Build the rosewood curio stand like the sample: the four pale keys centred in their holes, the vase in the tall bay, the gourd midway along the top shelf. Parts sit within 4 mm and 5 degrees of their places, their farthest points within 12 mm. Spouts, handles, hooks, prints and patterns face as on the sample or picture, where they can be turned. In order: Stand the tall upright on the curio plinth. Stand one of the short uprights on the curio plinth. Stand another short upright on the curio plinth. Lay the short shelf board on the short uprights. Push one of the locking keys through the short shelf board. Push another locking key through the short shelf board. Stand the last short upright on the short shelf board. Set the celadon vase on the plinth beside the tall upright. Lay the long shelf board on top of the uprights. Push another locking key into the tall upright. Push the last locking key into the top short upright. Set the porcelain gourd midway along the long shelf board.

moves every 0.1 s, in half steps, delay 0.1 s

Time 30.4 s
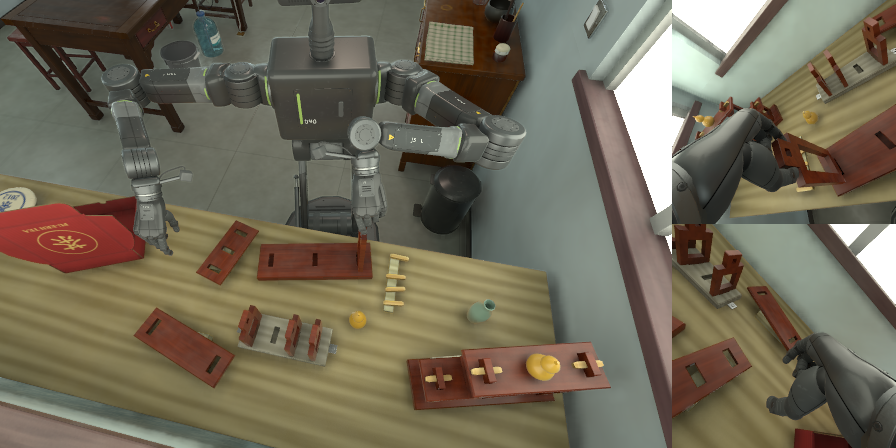C558 R387693356500600500501500400037t515511624i515583626m506544575r490540566l479539560e353644451 L516672357511599498499502600024t514481625i514428625m506455563r490457556l478458551e590632385

L504514500
L504514500
L504518500
L504522500
L504526500
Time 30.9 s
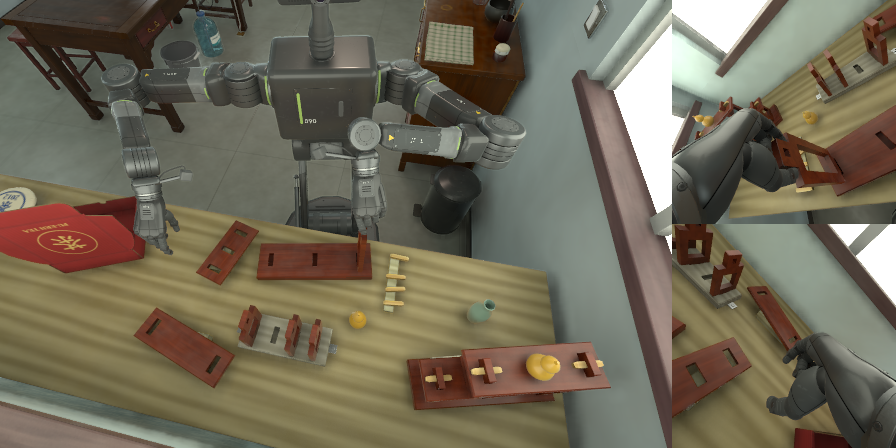C558 R387693356500600500501500400037t515511624i515583626m506544575r490540566l479539560e353644451 L516673358511599498499502600024t513481625i514428625m506455563r490457556l478458551e590633386

L504528500
L503500496500500500500
hold
hold
hold
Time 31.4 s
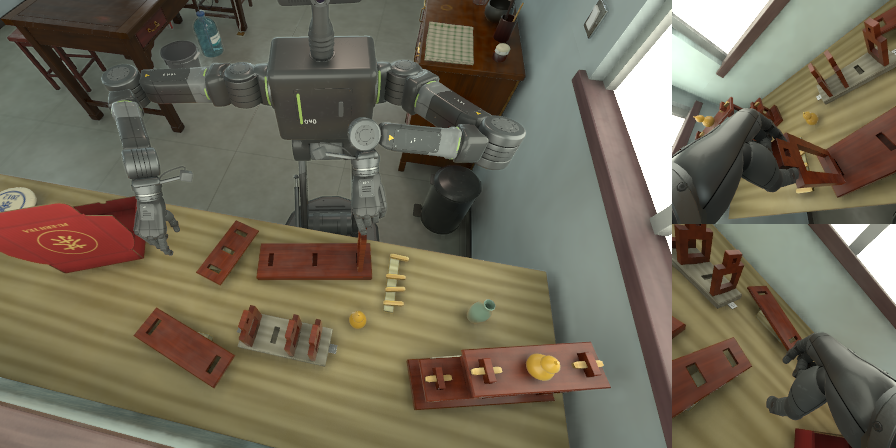C558 R387693356500600500501500400037t515511624i515583626m506544575r490540566l479539560e353644451 L516673357511599497499503600024t513481625i514428625m506455563r490457556l478458551e590633385

hold
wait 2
L504506498
L504510498
L502512499
L502516499
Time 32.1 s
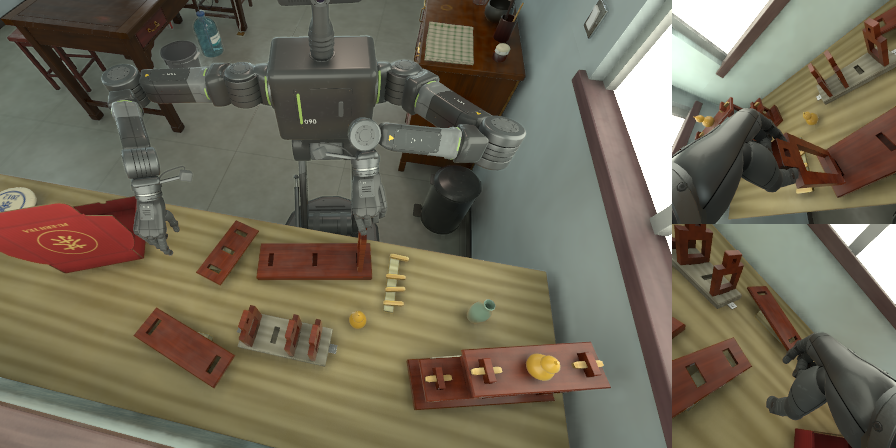C558 R387693356500600500501500400037t515511624i515583626m506544575r490540566l479539560e353644451 L516673357511599497499503600024t513481625i514429625m506455563r490457556l478458551e590633385

L504520498
L504522498t503485497
L504526498
L504530498
L506534499
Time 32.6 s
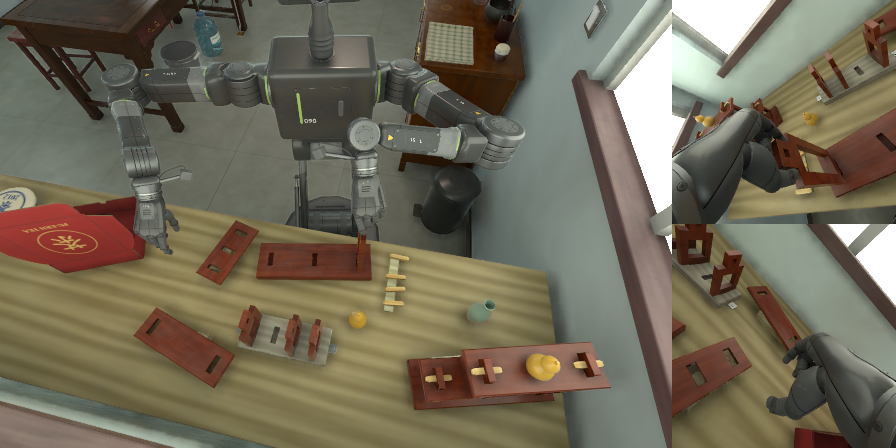C558 R387693356500600500501500400037t515511624i515583626m506544575r490540566l479539560e353644451 L516673357510599496499504600025t513482624i514429625m506455563r490457556l478458551e590633385

L506538499
L506542499
L505546497
L507550496
L504500495502500499500
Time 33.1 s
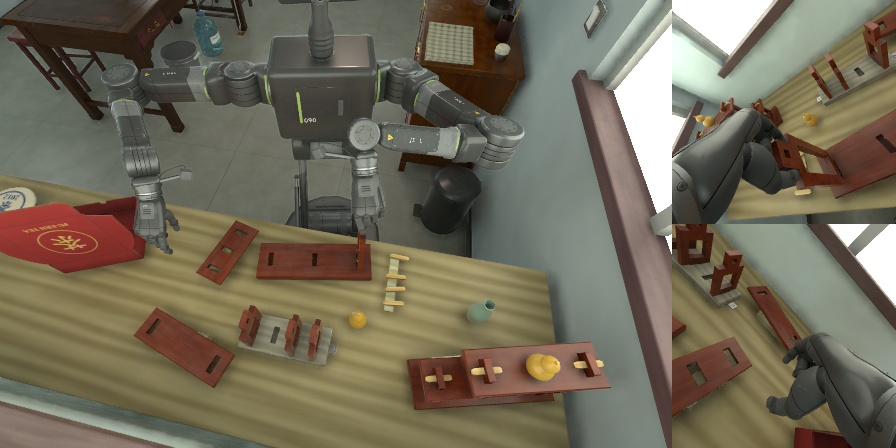C558 R387693357500600500501500400037t515511624i515583626m506544575r490540566l479539560e353643451 L516673357510599495499505600026t513484624i515431624m506455563r490457556l478458551e590634385

L503502494500500500500
hold
hold
hold
hold
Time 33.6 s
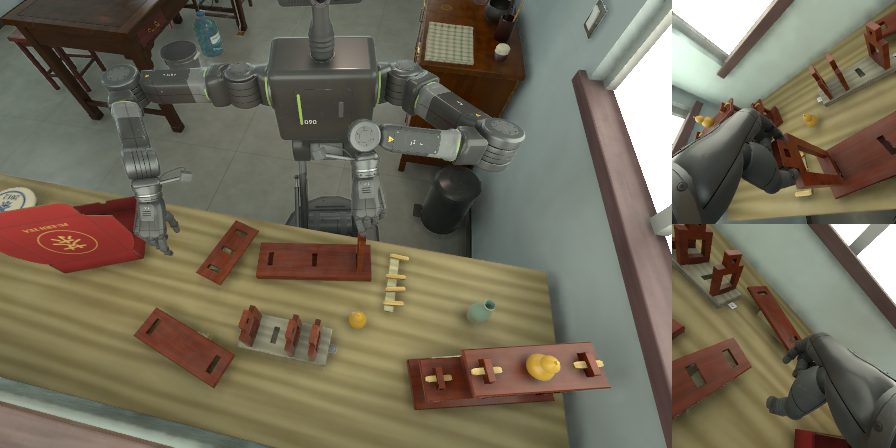C558 R387693356500600500501500400037t515511624i515583626m506544575r490540566l479539560e353644451 L516673356510599496499504600025t513482624i515429625m506455563r490457556l478458551e590634385

hold
L504506498
L503510496
L503512496
L503516496
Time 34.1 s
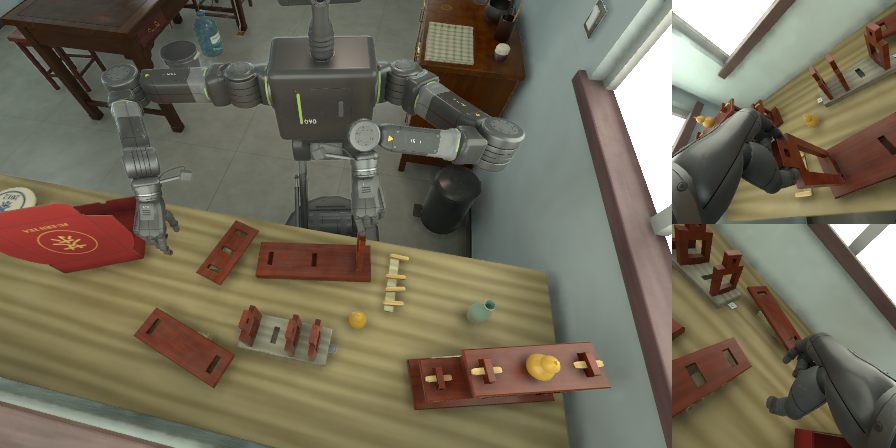C558 R387693356500600500501500400037t515511624i515583626m506544575r490540566l479539560e353644451 L516673356510599495499505600025t514482624i515429625m506455563r490457556l478458551e590634385

L504520498
L504524498
L504530498
L504534498
L505538497
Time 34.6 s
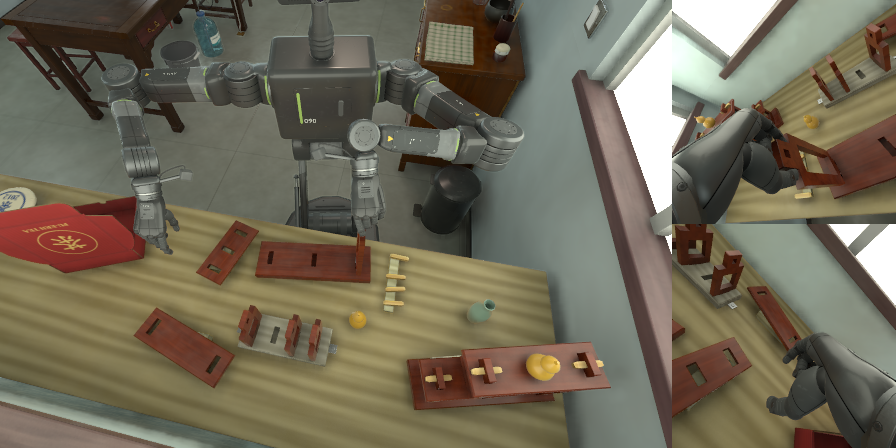C558 R387693356500600500501500400037t515511624i515583626m506544575r490540566l479539560e353644451 L515673356509599494499506600025t513483624i514430625m506455563r490457556l478458551e590634385

L505544497
L507548496
L507552496
L506502494504500498500
L503502494500500500500
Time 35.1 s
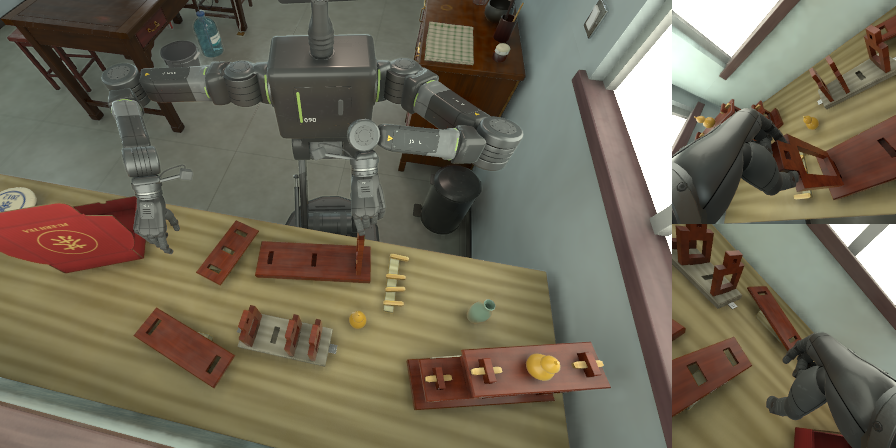C558 R387693357500600499501499400037t515511624i515583626m506544575r490540566l479539560e353643451 L515673356509599493499507600026t512485624i515432624m506455563r490457556l478458551e590635385

hold
hold
L501504502500500500500
hold
L502500499
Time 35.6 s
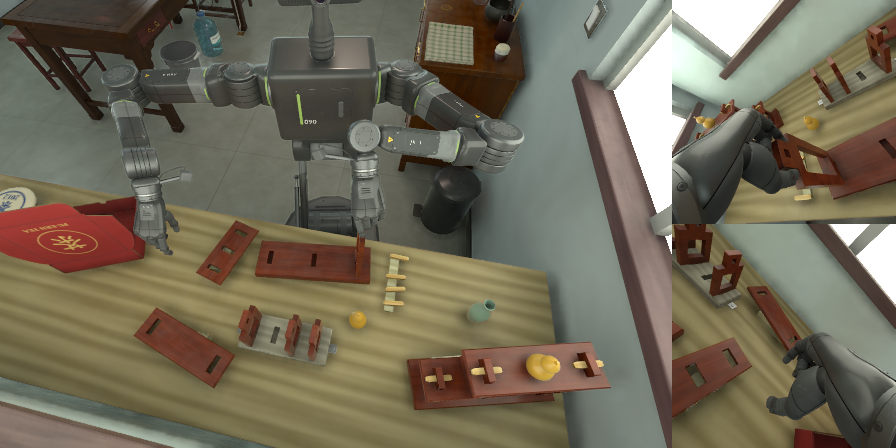C558 R387693356500600500501500400037t515511624i515583626m506544575r490540566l479539560e353644451 L515673355509599493499507600025t513482624i515430625m506455563r490457556l478458551e590635385

L503492501
L503486496504502500500
L502482492509506500500
L501486490510506501500t501485498i503514497
L502492495507504501500
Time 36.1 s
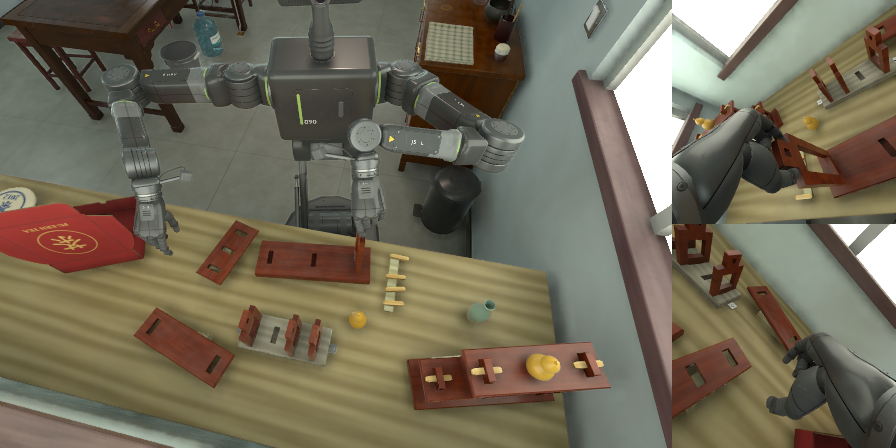C558 R387693356500600500501500400037t515511624i515583626m506544575r490540566l479539560e353644451 L515671355509600496500504600025t514482624i515429625m506455563r490457556l478458551e590634385

hold
hold
L504500498498502501500i501515496
L505502497498504501500
L508504498500504500500
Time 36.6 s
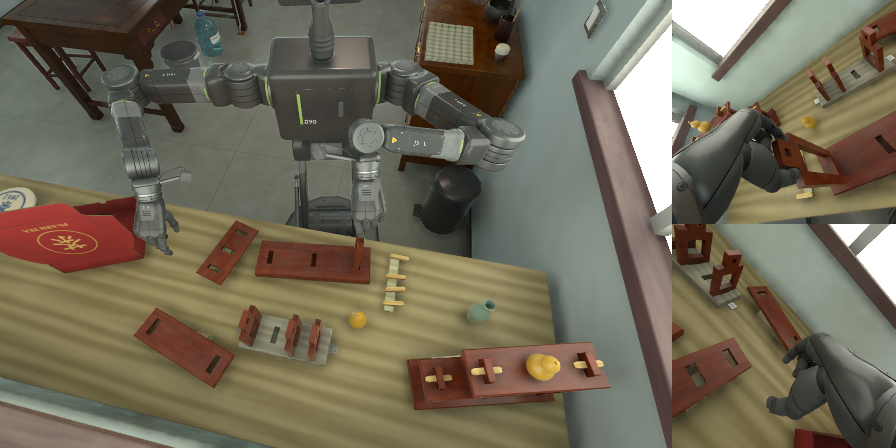C558 R387693356500600500501500400037t515511624i515583626m506544575r490540566l479539560e353644451 L515671354509600499502501600025t514482625i516429625m506455563r490457556l478458551e590634385

L506504499500504500500
L504502500
hold
hold
hold
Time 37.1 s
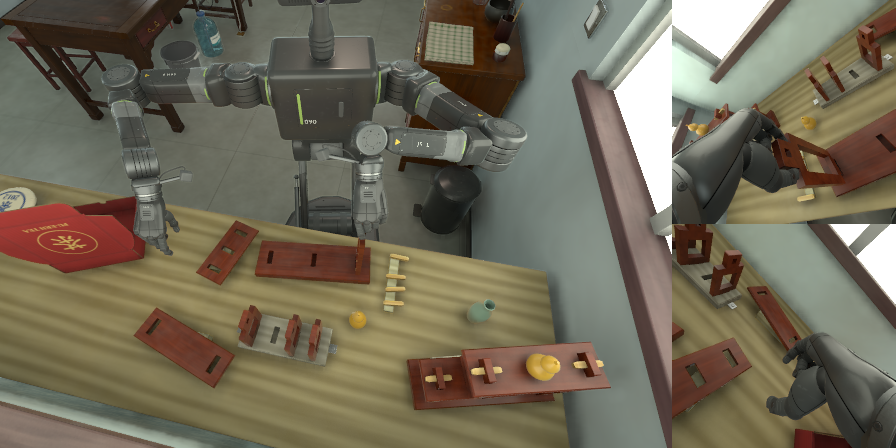C558 R387693356500600500501500400037t515511624i515583626m506544575r490540566l479539560e353644451 L516672353509600499505501600025t514482625i516430625m506455563r490457556l478458551e592635386

L501500502
L500500504500498500500
L500502504
hold
L501502502
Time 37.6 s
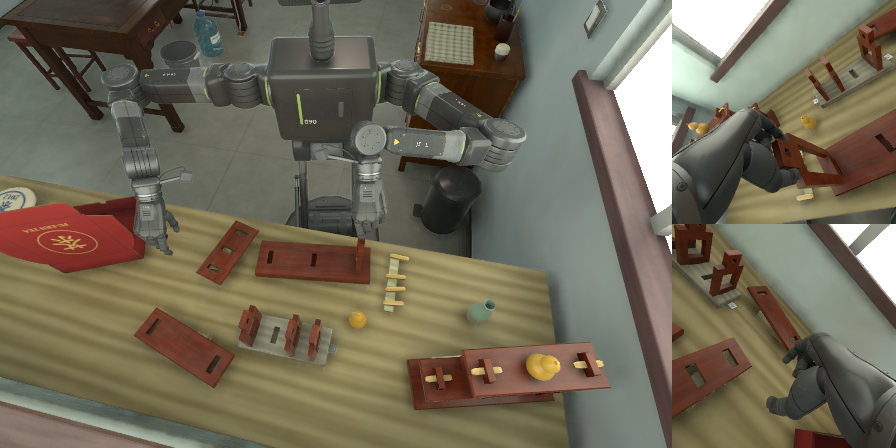C558 R387693356500600500501500400037t515511624i515583626m506544575r490540566l479539560e353644451 L516672354509600499504501600025t514482625i516430625m506455563r490457556l478458551e591635386

L501504502
L503506501
L503504501
L503502501
hold
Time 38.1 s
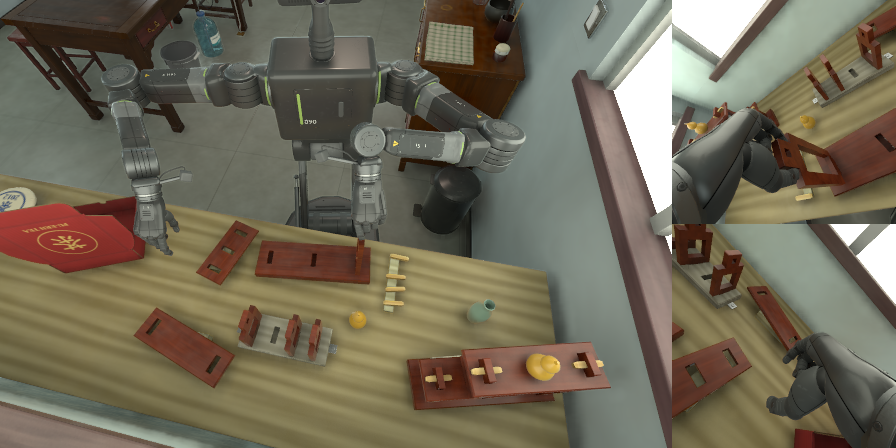C558 R387693356500600500501500400037t515511624i515583626m506544575r490540566l479539560e353644451 L516673354509600499504501600025t514482625i516430625m506455563r490457556l478458551e591635386

hold
L502502499
L502504499
L500508500
L500510500
L500512500
L502512499
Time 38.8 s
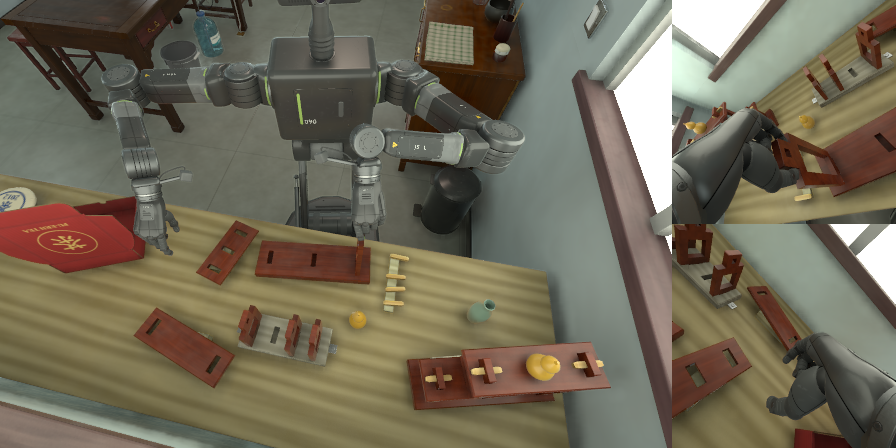C558 R387693356500600500501500400037t515511624i515583626m506544575r490540566l479539560e353644451 L515674354509600499504501600025t514482625i516430625m506455563r490457556l478458551e591636386

L503514501
L503514501
L503514501
hold
L504512500
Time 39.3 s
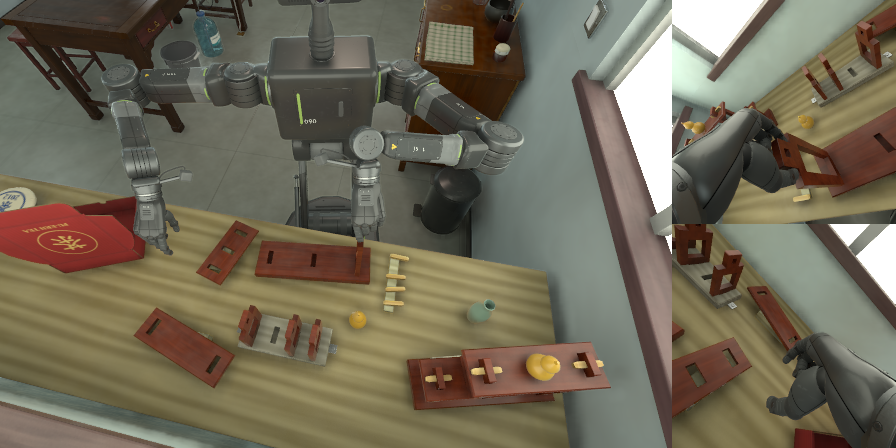C558 R387693356500600500501500400037t515511624i515583626m506544575r490540566l479539560e353644451 L515675354508600499504501600025t513482624i516429625m506455563r490457556l478458551e591637385

L504508500
L505504502
L504500503
L504498503
hold
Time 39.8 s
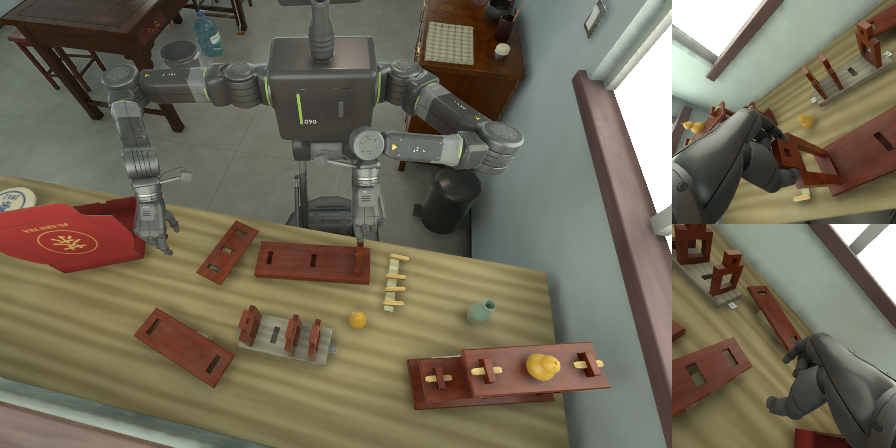C558 R387693356500600500501500400037t515511624i515583626m506544575r490540566l479539560e353644451 L515675354509600499504501600025t514482624i516429625m506455563r490457556l478458551e591637385

hold
Rt500499500i500501500 Lt501493499i501507499
Lt499500500i500500501
Lt500501500i500499500
Lt500502500i500499500
Lt500502500i500498499
Lt500503500i500498500
Lt501507500i500491500m500501504r500502504l500502503
Li500491500m500502507r500501503l500501503
Lm500502508r500502507l501502506
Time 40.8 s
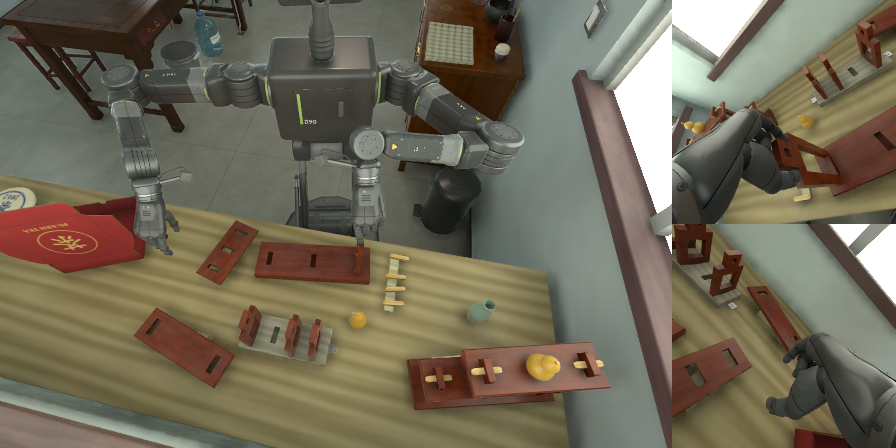C558 R387693356500600500501500400038t515511624i515583626m506544575r490540566l479539560e353644451 L515675354509600499504501600032t514486625i516424626m506456564r490457556l478458551e591637386

Lt501501500m500500506l501501503
Lm500499504r500500504
Lm500499503r500500502l500500502
R514496492 L501488502t500499500r500500502
R539494479500502500500 L501466502e498476501
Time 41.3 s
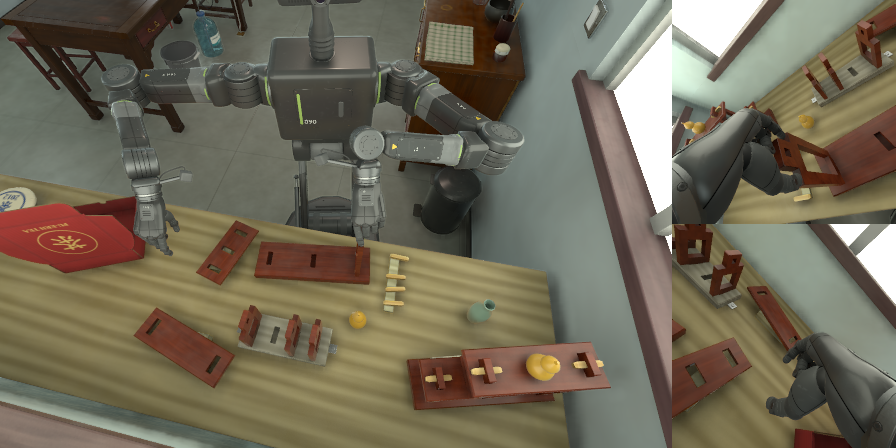C558 R387693356500600500501500400038t515511624i515583626m506544575r490540566l479539560e353644451 L515675354509600499504501600039t515490625i516417625m506457573r490459563l478460556e591637386

R566492462500504500500 L516454500500502500500r500500502l500500502
R588492448500506500500 L544456501501504502500r500501501
R601490438500506500500 L572486502502506504500
R607488437500506500500 L589524504500508504500i499500500l501501501
R605488438498506501500 L596556505500508504500
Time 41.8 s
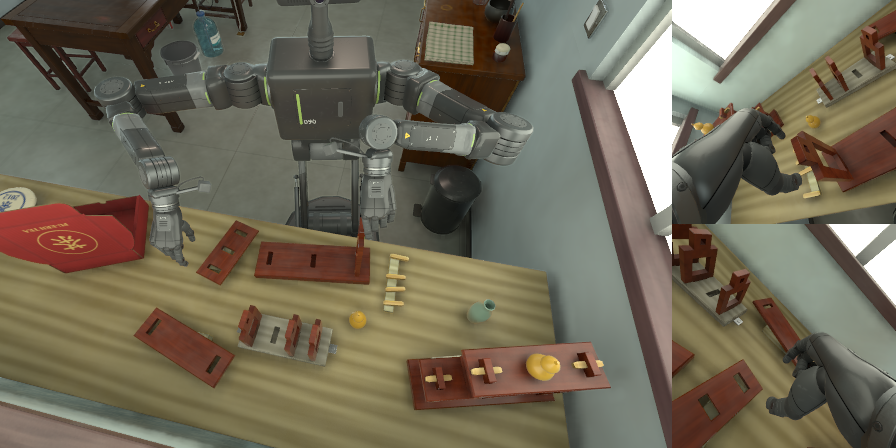C558 R403692346500600500498500400038t515511624i515583626m506544575r490540566l479539560e355643433 L522668354508600499506501600038t515490625i516417625m506456574r490460566l478460559e598634391

R603490439498506501500e552488383 L595570507500508504500
R601488438498506501500 L592574507502508504500
R602488437500506500500 L592574507502510504500
R603488439500506500500 L594574506500508504500
R602488440500506500500 L592572507499508503500
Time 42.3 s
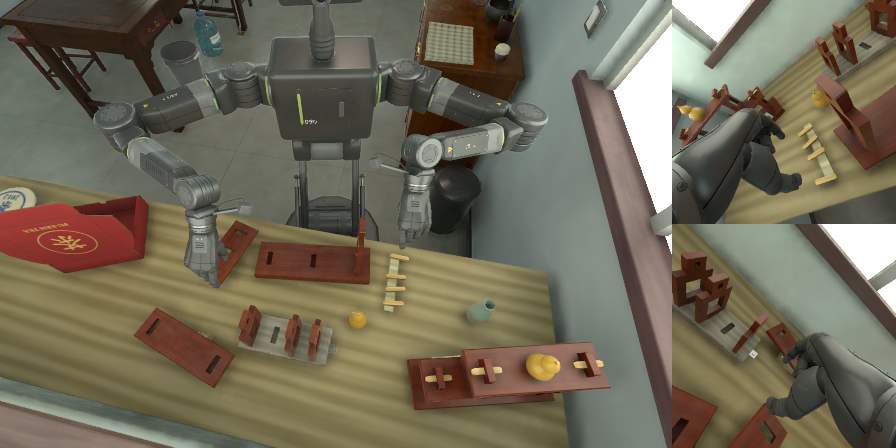C558 R428690330500600500493500400038t515511624i515583626m506544575r490540566l479539560e368640405 L545684355504600500514500599038t515490625i515417625m506456574r490460566l479461560e618645413

R602488440498508501500 L591572505499508503500
R599490439 L590572506500508504500
R601490438497506499500 L587576505500508504500
R599490439499506498500 L581580506499508503500
R599490439500508500500 L566576505501506502500
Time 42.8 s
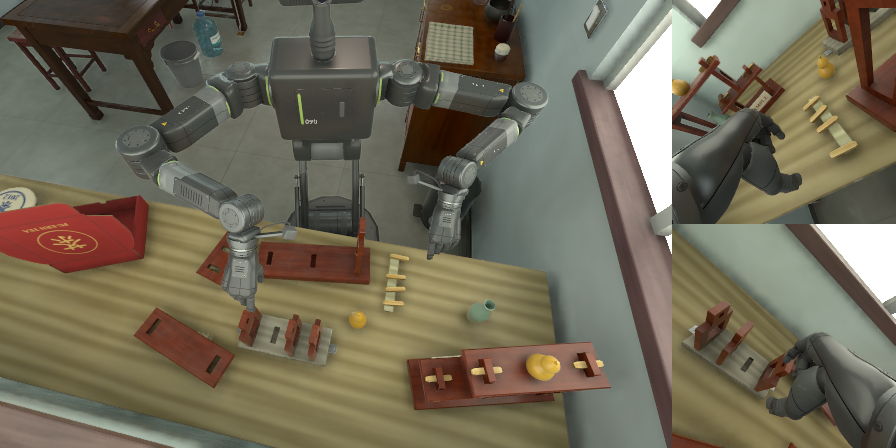C558 R453687315500600500487500401038t515511624i515583626m506544575r490540566l479539560e390639384 L567703356501600500521500598038t515490625i515417625m506456574r490460566l479461560e626648437

R599490439500506500500 L543564504501504502500
R601496438497506499500 L520542503
R597506440497506499500 L505520502
R581530451497506499500
R553560467
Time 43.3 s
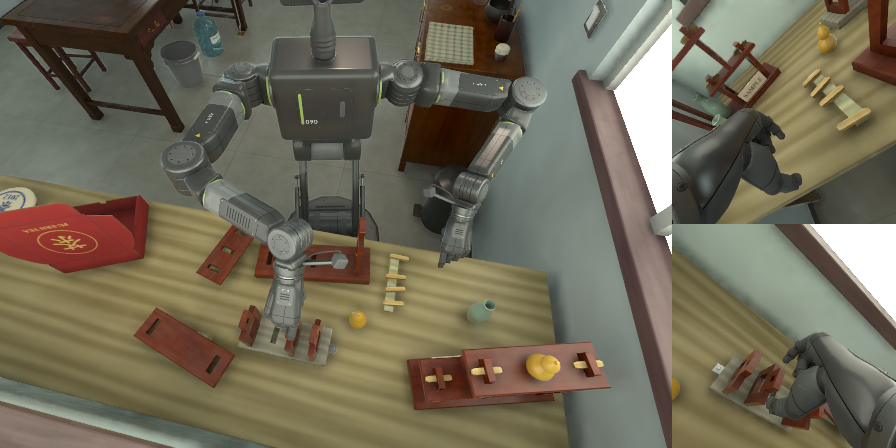C558 R478687299500600500482500402038t515511624i515583626m506544575r490540566l479539560e419639372 L577717356500600500524500597038t515490625i515417625m506456574r490460566l479461560e627648442

R523574483
R504564495
R498538501
R496516502
hold
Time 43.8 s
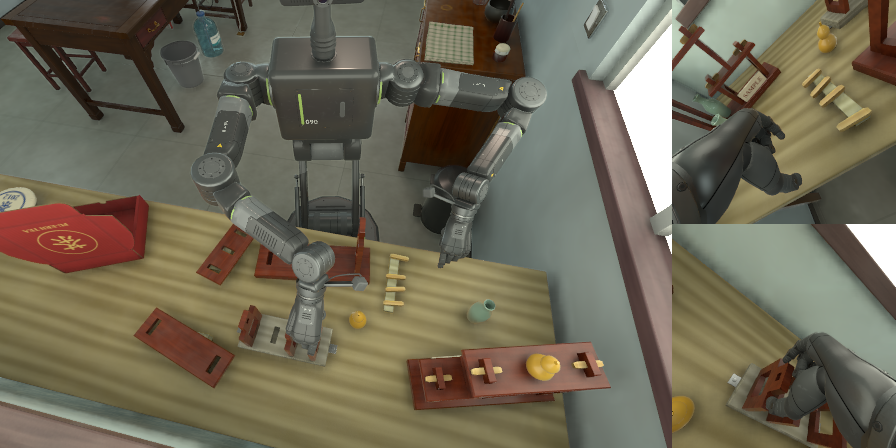C558 R486701295500600500480500402038t515511624i515583626m506544575r490540566l479539560e430646371 L577717356500600500524500597038t515490625i515417625m506456574r490460566l479461560e627648442

hold
hold
hold
R495498503 L496496502
R494498506 L495496503
hold
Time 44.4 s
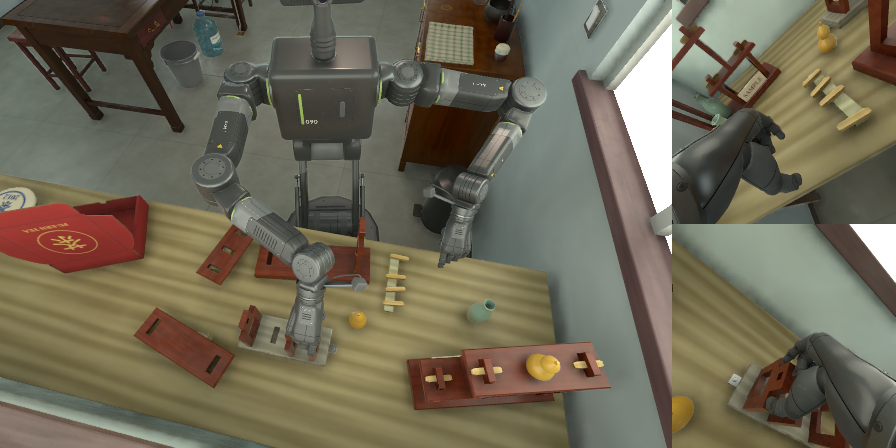C558 R486701295500600500480500402038t515511624i515583626m506544575r490540566l479539560e429646371 L577717356500600500524500597038t515490625i515417625m506456574r490460566l479461560e627648442

L495496503
hold
hold
Rt500501500
Rt500505500i500496500 L498498501
hold
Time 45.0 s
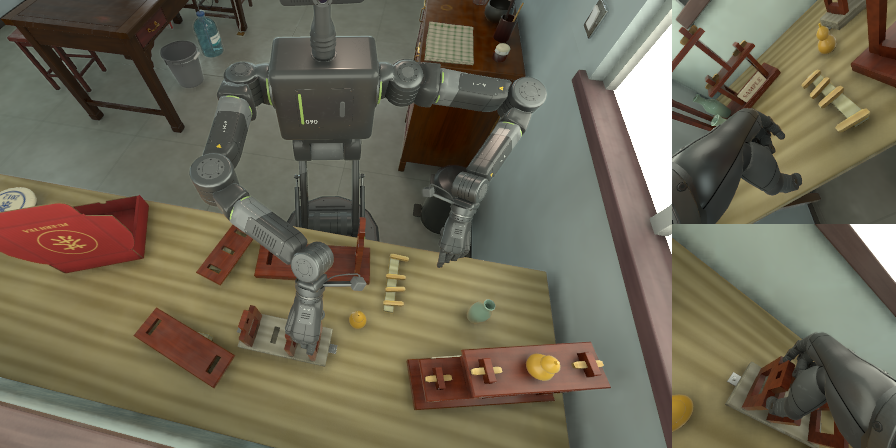C558 R485701295500600500480500402038t515511624i515583626m506544575r490540566l479539560e429646371 L577717356500600500524500597038t515490625i515417625m506456574r490460566l479461560e627648442

Rt500505500i500496500
Rt500504500i500495500
Ri500495500
Rt500503500i500494500
Rt500503500i500494500
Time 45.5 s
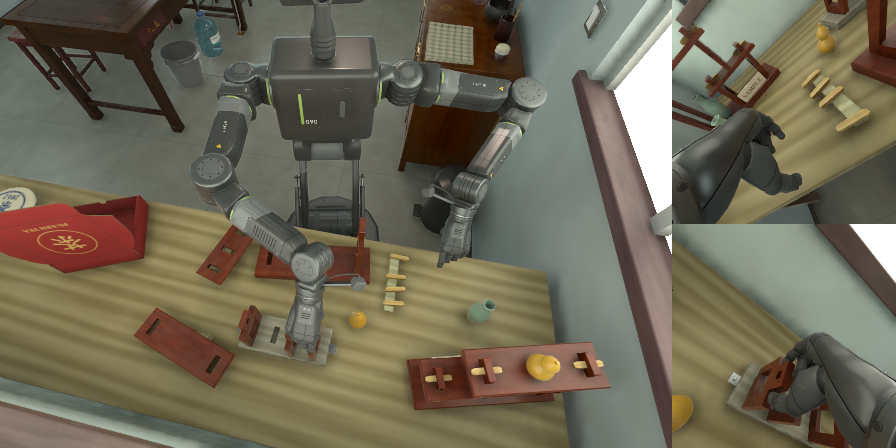C558 R485701295500600500480500402027t515517624i515576626m506544574r490540566l479539560e429646371 L577717356500600500524500597038t515490625i515417625m506456574r490460566l479461560e627648442

Rt500504500i500494500
Rt499500500i500497499
Rt500506499i501493498m500500499r500501499l500500499
Rt501511498i502488497m500500497r500500497l501500497
Rt501515497i501486497
R496486502i501486497m500500497r500500497
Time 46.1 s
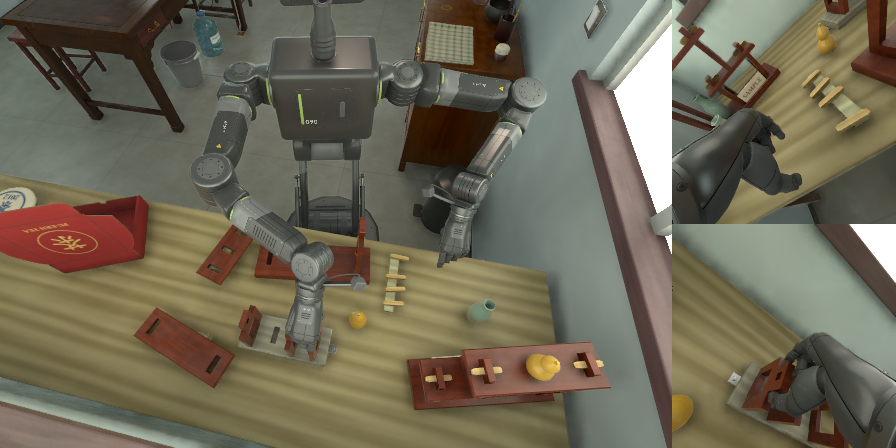C558 R485701295500600500480500402024t515519624i515572625m506544573r490540565l479539559e429646371 L577717356500600500524500597038t515490625i515417625m506456574r490460566l479461560e627648442

R496470502t501515497m500500497r500500497l501501497
R498452513m500500497
R498444530m500500497r500500497
R499448557m500500497r500501497l500500498
R497458582
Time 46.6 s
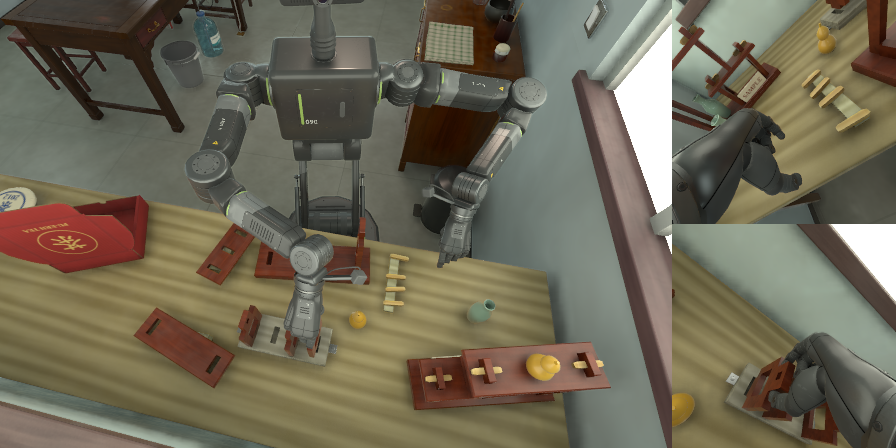C558 R485694297500600499480499402023t515519624i515572625m506544569r490540561l479540555e427642371 L577717356500600500524500597038t515490625i515417625m506456574r490460566l479461560e627648442

R497474599m500500497r500501497l500500498
R495484608
R495492612m500500497r500501498l500501498
R495494612503498501500
R493494613503494501500
